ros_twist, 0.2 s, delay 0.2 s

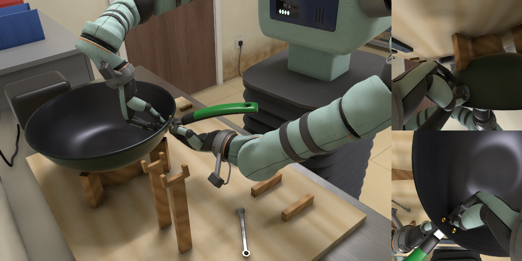R 497 -48 1005, -51 72 -46, 30 -36 -89, 0, tips 10 37 103, 18 43 105, 4 44 105. L 485 -36 995, 49 -73 48, 35 67 66, 0, tips 16 -29 90, 16 -46 92, 5 -36 54. Base. Camera 831 484 1397, -52 -65 -56, -75 66 -7

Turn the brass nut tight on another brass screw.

right_twist: {linear: {x: 0.000, y: 0.000, z: 0.000}, angular: {x: 0.00, y: 0.00, z: 0.00}}
right_gripper: {position: 0.000}
right_thumb: {thumb_x: 0.000, thumb_y: 0.000, thumb_z: 0.000}
right_index: {index_x: 0.000, index_y: 0.000, index_z: 0.000}
right_middle: {middle_x: 0.000, middle_y: 0.000, middle_z: 0.000}
left_twist: {linear: {x: 0.001, y: 0.002, z: 0.001}, angular: {x: -0.48, y: 0.92, z: -0.39}}
left_gripper: {position: 0.005}
left_thumb: {thumb_x: -0.001, thumb_y: 0.017, thumb_z: -0.002}
left_index: {index_x: -0.004, index_y: -0.012, index_z: 0.000}
left_middle: {middle_x: 0.000, middle_y: 0.000, middle_z: 0.000}
cmd_vel: {linear: {x: 0.000, y: 0.000}, angular: {z: 0.00}}
